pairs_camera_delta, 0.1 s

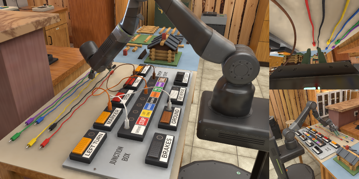R -143 -109 1231, 21 23 95, -96 -13 24, 21. Base. Camera 532, 0 -89 -46

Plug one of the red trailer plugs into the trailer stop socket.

position x=+8 y=-1 z=+25 rotation rx=-0.1 ry=+0.5 rz=+0.2 | base forward=+0 left=+0 turn_left=+0.0
